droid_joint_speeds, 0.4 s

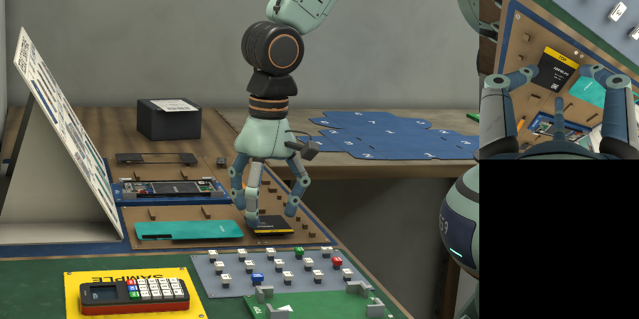R joints -14 27 112 -4 34 11, 425 114 36, 0 0 -100, 99 11 0, 73, tips 0 -45 147, 38 22 146, -38 22 146. Torso joints 274. Base. Camera 622 1274 435, -13 -96 -26, -99 12 6

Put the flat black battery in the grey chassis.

[0.00, 0.05, 0.01, -0.01, -0.06, 0.00, 0.48, 0.000, 0.000, 0.000, 0.000, 0.000, 0.000, 0.000, 0.000, 0.000, 0.000, 0.000, 0.000, 0.000]
